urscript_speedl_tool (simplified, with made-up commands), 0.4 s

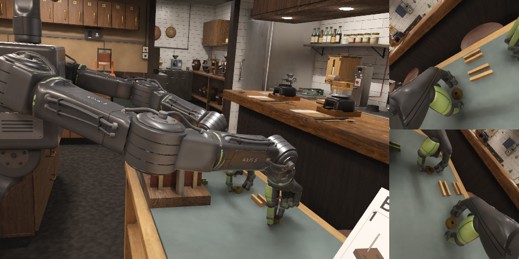R 231 391 781, 0 100 1, 50 0 87, 45, tips 15 17 124, 24 77 126, 7 76 126, -10 40 66, -22 39 60. L 163 389 961, 0 100 0, -87 0 -50, 44, tips 15 -18 124, 24 -76 125, 6 -77 125, -10 -40 66, -21 -39 59. Base. Camera 422, 2 22 98, 100 -7 0

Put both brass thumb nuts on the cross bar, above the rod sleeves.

right: speedl(in_tool([0.000, 0.000, 0.003, 0.00, 0.00, 0.00]), a=5)
right: rq_move(152)
right: set_thumb([0.000, 0.012, 0.000])
right: set_index([0.000, -0.013, 0.000])
right: set_middle([0.000, -0.014, 0.000])
right: set_ring([0.000, 0.000, 0.000])
right: set_little([0.000, 0.000, 0.000])
left: speedl(in_tool([-0.001, 0.000, 0.004, 0.00, 0.00, 0.00]), a=5)
left: rq_move(152)
left: set_thumb([0.000, -0.009, 0.000])
left: set_index([0.000, 0.012, 0.000])
left: set_middle([0.000, 0.012, 0.000])
left: set_ring([0.000, 0.000, 0.000])
left: set_little([0.000, 0.000, 0.000])
set_base([0.000, 0.000, 0.000])
